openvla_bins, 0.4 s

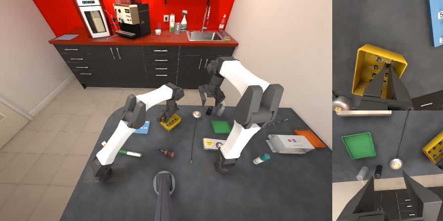R 261 -30 662, 1 57 82, -100 6 -3, 75. L -1 75 761, -2 67 74, -77 -49 42, 10. Camera 1462, 0 -66 -75

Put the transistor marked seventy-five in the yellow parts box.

128 128 128 128 128 128 255 129 128 130 129 129 127 81
